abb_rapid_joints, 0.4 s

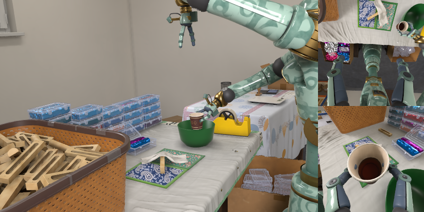R joints 46 50 -71 76 141 -28 1, 472 -153 152, 49 75 -45, 84 -55 0, 42, tips 0 -29 96, 0 24 97. L joints 120 23 -96 83 -65 98 -30, 410 45 463, 0 0 -100, 0 -100 0, 83, tips 0 50 96, 0 -49 97. Torso joints 458. Camera -28 971 503, 50 -83 -23, -86 -50 -6
T_ROB_R: MoveAbsJ [46.4,50.1,-70.7,76.4,141.5,-27.8,0.7], vmax, fine, tool0;
T_ROB_R: g_MoveTo 41.8;
T_ROB_R: Set_thumb [0.0,-29.1,95.9];
T_ROB_R: Set_index [0.0,23.6,96.7];
T_ROB_L: MoveAbsJ [120.0,22.7,-96.0,82.7,-65.5,97.9,-29.7], vmax, fine, tool0;
T_ROB_L: g_MoveTo 83.2;
T_ROB_L: Set_thumb [0.0,49.7,96.4];
T_ROB_L: Set_index [0.0,-49.3,96.7];
Set_torso [457.9];

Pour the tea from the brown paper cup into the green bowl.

T_ROB_R: MoveAbsJ [44.8,47.6,-62.0,63.4,140.3,-29.6,2.6], vmax, fine, tool0;
T_ROB_R: g_MoveTo 27.1;
T_ROB_R: Set_thumb [0.0,-22.4,95.3];
T_ROB_R: Set_index [0.0,12.7,94.7];
T_ROB_L: MoveAbsJ [120.1,22.7,-96.0,82.7,-65.4,98.0,-29.7], vmax, fine, tool0;
